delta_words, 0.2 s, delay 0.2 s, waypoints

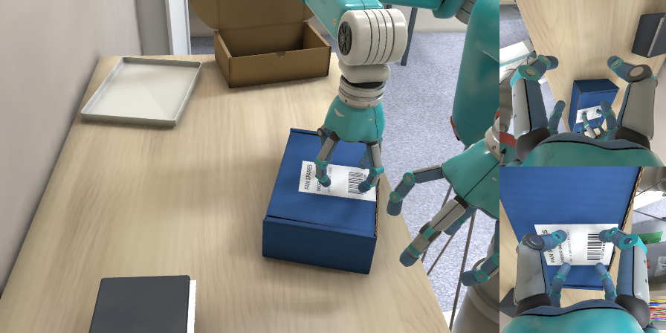R 146 479 613, -3 100 1, 57 3 -82, 63, tips 0 -38 123, 38 0 123, 0 38 123, -37 0 123. L 201 406 397, -37 93 2, -68 -26 -68, 90, tips 0 51 124, 51 0 123, 0 -51 123, -52 0 124. Base. Camera 573, 0 61 79, 100 0 0

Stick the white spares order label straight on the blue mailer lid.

R right 12 down 13 near 2 tipaway 0 close 1t500500500i500500500m500500501r499500499 L down 1 open 1t500500500i500500500m500500500r500500500 B500500500
